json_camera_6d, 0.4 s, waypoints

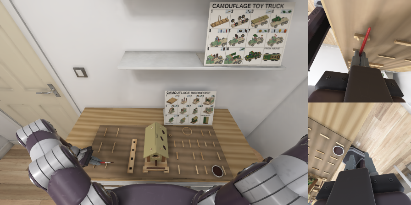R 533 364 585, 0 73 69, 66 51 -55, 30. L -362 390 778, 58 59 56, 0 -69 72, 7. Base. Camera 872, 0 -73 -69
{"right": {"position": [0.533, 0.364, 0.585], "rotation": [0.749, -0.454, 0.482, 0.662, 0.513, -0.546], "gripper": 0.030}, "left": {"position": [-0.362, 0.390, 0.778], "rotation": [-0.818, 0.413, 0.402, 0.004, -0.693, 0.721], "gripper": 0.007}, "base": [0.000, 0.000, 0.000]}

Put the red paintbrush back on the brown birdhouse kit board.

{"right": {"position": [0.533, 0.364, 0.585], "rotation": [0.749, -0.454, 0.482, 0.662, 0.513, -0.546], "gripper": 0.030}, "left": {"position": [-0.360, 0.391, 0.779], "rotation": [-0.817, 0.413, 0.402, 0.005, -0.693, 0.721], "gripper": 0.000}, "base": [0.000, 0.000, 0.000]}
